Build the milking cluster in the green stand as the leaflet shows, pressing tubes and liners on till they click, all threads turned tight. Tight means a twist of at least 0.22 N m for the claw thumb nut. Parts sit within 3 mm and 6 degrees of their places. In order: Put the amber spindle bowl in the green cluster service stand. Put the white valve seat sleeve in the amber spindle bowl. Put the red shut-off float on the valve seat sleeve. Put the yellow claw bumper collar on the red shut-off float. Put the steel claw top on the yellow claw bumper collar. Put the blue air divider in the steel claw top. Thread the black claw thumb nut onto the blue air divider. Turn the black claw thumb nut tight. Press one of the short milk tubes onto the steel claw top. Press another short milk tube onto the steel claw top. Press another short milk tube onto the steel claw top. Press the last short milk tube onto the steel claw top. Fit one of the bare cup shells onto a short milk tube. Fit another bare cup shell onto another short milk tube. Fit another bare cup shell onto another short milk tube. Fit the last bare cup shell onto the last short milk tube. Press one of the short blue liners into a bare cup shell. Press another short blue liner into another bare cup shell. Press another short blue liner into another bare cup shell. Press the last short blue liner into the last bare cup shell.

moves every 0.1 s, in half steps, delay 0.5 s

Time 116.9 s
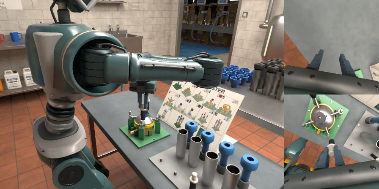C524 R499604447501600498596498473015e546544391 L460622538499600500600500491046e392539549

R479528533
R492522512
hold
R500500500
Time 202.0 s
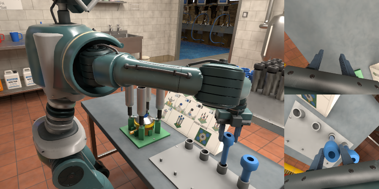C524 R580614397500600498600500490041e538537340 L460622538500600500600500491046e392539549

R443432562501500501500
R443436565
R441438566
R440440567e511460553
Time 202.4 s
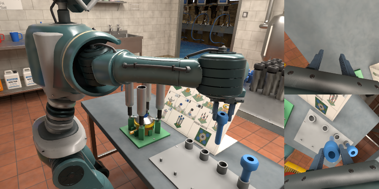C524 R573595405500600498600500490042e538530340 L460622538500600500600500491046e392538549

R440440567
R440440567
R440440567
R441440566
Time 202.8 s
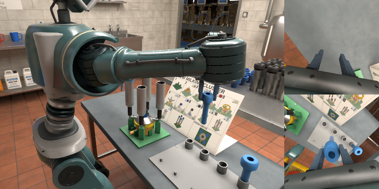C524 R561581418500600498600500490042e541525347 L460622538500600500600500491046e392538549

R440440567
R438442569
R437448570e485456574
R435456571
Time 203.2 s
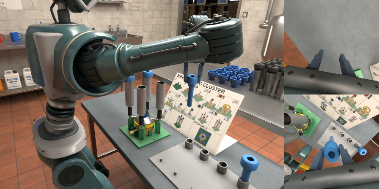C524 R548568433501600498600499490042e543517359 L460622538499600500600500491046e392538549

R438468569
R454492551
R472514532
R488516514
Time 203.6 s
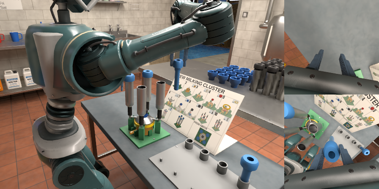C524 R534554449501600498600499490042e541506378 L460622538500600500600500491046e392538549

hold
R500500500
hold
hold
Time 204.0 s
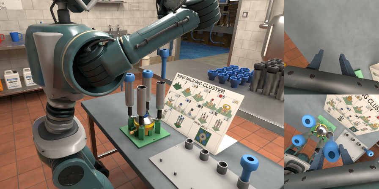C524 R523549461501600498599499490042e539503390 L460622538500600500600500491046e392538549

hold
R503512500499500501500
R503524500497500503500
R503528500
R503526500
R501538499
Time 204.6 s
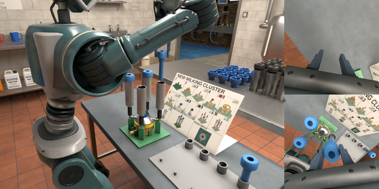C524 R522551462501600498599499490041e539503390 L460622538500600500600500491046e392538549

R500556500
R500568500
R500570500
R499570499e508524503
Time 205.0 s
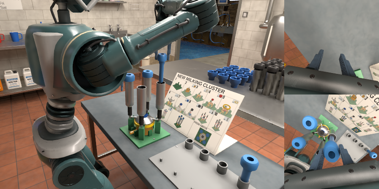C524 R523556462500600497600500490042e540505391 L460622538500600500600500491046e392538549

R497564500500500500490
R499548501500500500490
R500534500500500500490
R500524500501500499490
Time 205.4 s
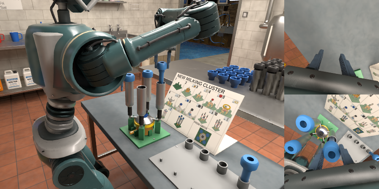C524 R523566462500600497600500490043e542510391 L460622538500600500600500491046e392538549

R499520499500500500490
R499526499499500501490
R500534500499500501490
R499534499
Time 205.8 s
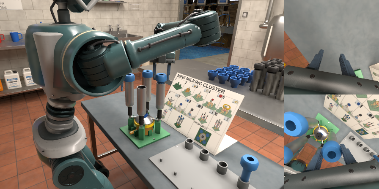C524 R523579462500600497600500490051e543515392 L460622538500600500600500491046e392538549

R499530499
R499520499
R500506497
R500494497
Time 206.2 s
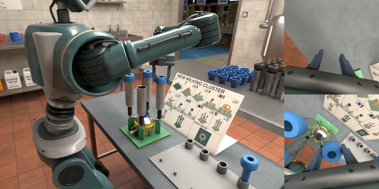C524 R523581462501600498600499490054e543516392 L460622538500600500600500491046e392538549

R499486499
R499484499
hold
hold
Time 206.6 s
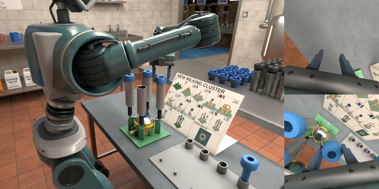C524 R523581463501600498600499490054e543516392 L460622538500600500600500491046e392538549

hold
R500504500
R500510500
R500510500
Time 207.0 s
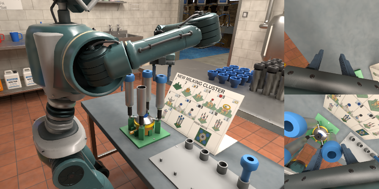C524 R523579462500600497600500490054e543515392 L460622538500600500600500491046e392538549

R500504500500500500513
hold
hold
R500498500
R500494500500500500510
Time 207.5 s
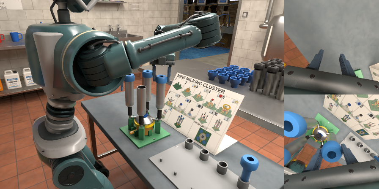C524 R523581462500600497600500490054e544516392 L460622538500600500600500491046e392538549

R500470500
R504446493
R525444471
R549460444
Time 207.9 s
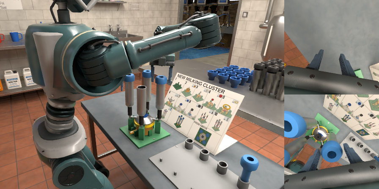C524 R523581462500600498600500490067e544516392 L460622538500600500600500491046e392538549

R563488424e507500414
R568512417
R568528417
R568534417
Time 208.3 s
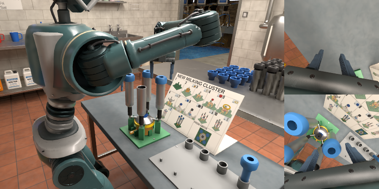C524 R523575462500600498600500490077e543513391 L460622538500600500600500491046e392538549

R569538419
R568540420
R568540420e485524429
R566540419
